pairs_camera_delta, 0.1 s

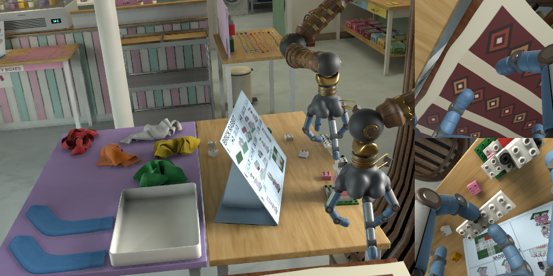R 422 10 1706, 8 90 42, -99 10 -2, 25, tips 0 -22 163, 116 0 177, 0 22 163, -116 0 177. L 401 226 1259, 8 91 41, 99 -4 -12, 53, tips 0 36 166, 146 0 158, 0 -36 166, -146 0 158. Base. Camera 909, -8 -91 -41

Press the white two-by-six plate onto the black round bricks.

R: position x=+14 y=+18 z=-45 rotation rx=-0.6 ry=+2.1 rz=+1.5 grip=-15 thumb thumb_x=+0 thumb_y=+6 thumb_z=-4 index index_x=+0 index_y=+0 index_z=+0 middle middle_x=+0 middle_y=-10 middle_z=-6 ring ring_x=-1 ring_y=+0 ring_z=+0 | L: position x=+0 y=-1 z=+0 thumb thumb_x=+0 thumb_y=+0 thumb_z=+0 index index_x=+0 index_y=+0 index_z=+0 middle middle_x=+0 middle_y=+0 middle_z=-1 ring ring_x=+0 ring_y=+0 ring_z=+1 | base forward=+0 left=+0 turn_left=+0.0
